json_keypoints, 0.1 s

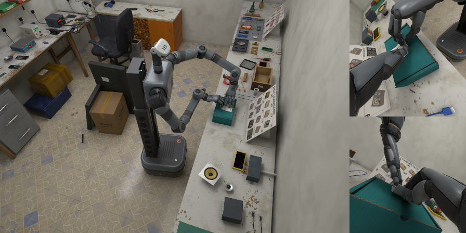R 532 74 916, 69 -9 -72, 69 -25 68, 1, tips 16 40 123, 24 56 124, 6 59 122, -13 51 118. L 595 175 901, 4 26 -96, 10 96 26, 29, tips 58 -103 74, 33 -142 97, 6 -154 99, -22 -145 97. Base. Camera 392 -1237 2260, -13 64 -76, 99 14 -5
{"right": {"points": [449.9, 85.2, 1003.1, 525.0, 76.6, 909.3, 539.2, 71.5, 923.5], "thumb": [16.1, 39.8, 123.1], "index": [24.3, 55.6, 123.8], "middle": [5.6, 58.6, 122.3], "ring": [-13.0, 51.4, 118.4]}, "left": {"points": [590.5, 144.2, 1016.5, 597.8, 198.8, 907.1, 592.8, 151.9, 894.3], "thumb": [58.5, -102.9, 74.4], "index": [33.3, -142.3, 97.1], "middle": [5.6, -154.2, 99.3], "ring": [-21.9, -144.5, 96.6]}, "base": [0.0, 0.0, 0.000]}

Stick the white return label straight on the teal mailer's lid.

{"right": {"points": [446.5, 86.0, 1001.0, 515.8, 79.5, 901.4, 541.6, 70.3, 927.0], "thumb": [17.1, 27.8, 122.1], "index": [25.3, 63.6, 123.9], "middle": [5.6, 66.6, 123.3], "ring": [-14.0, 62.4, 120.4]}, "left": {"points": [591.2, 143.9, 1008.3, 596.7, 195.2, 898.7, 593.5, 163.0, 888.7], "thumb": [58.3, -103.0, 74.4], "index": [32.5, -139.0, 100.7], "middle": [5.6, -148.0, 106.7], "ring": [-22.2, -145.3, 96.2]}}
